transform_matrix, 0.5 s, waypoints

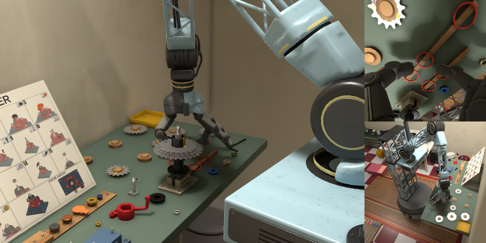R 614 -211 35, -3 -2 -100, -69 -72 4, 41, tips 0 -34 158, 30 125 157, 0 31 160, -30 125 157. Camera -206 791 618, 60 -72 -36, -77 -64 0
matrix: 0.722 -0.691 -0.027 0.614 -0.692 -0.722 -0.023 -0.211 -0.004 0.035 -0.999 0.035; gripper: 0.041; thumb: 0.000 -0.034 0.158; index: 0.030 0.125 0.157; middle: 0.000 0.031 0.160; ring: -0.030 0.125 0.157

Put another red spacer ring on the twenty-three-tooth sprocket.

matrix: 0.722 -0.692 -0.027 0.615 -0.692 -0.721 -0.023 -0.212 -0.003 0.035 -0.999 0.014; index: 0.030 0.126 0.157; ring: -0.030 0.124 0.157
